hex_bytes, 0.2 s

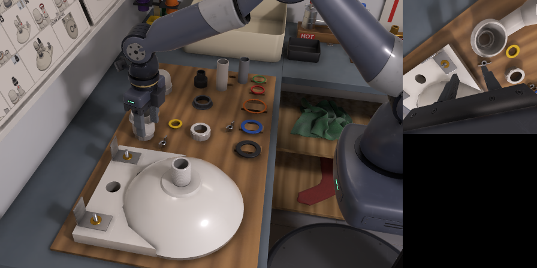R -122 627 766, -1 100 0, 44 0 90, 52. Base. Camera 1494, 1 65 76, 100 -2 0

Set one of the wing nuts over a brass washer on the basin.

7729698FE804801835877800800800
